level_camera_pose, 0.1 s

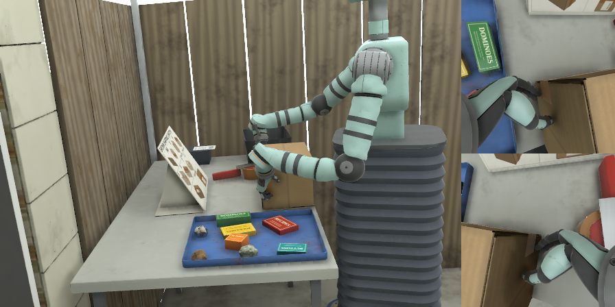R 120 564 1939, 53 44 -72, -57 82 8, 48, tips 12 10 105, 17 70 105, 3 71 105. L 110 566 1646, 58 44 69, 57 -82 4, 45, tips 12 -13 104, 17 -70 106, 3 -70 105. Base. Camera 660, -2 25 97, 100 8 0
R530641735553544428443582508048t500500500i500500500m500500500 L528641662558544569557418504045t500500500i500500500m500500500 B500500500

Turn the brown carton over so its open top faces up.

R530640738553544428443582508050t500498500i501501500 L527640658558544569557418504060t500510500i502496500m500498500
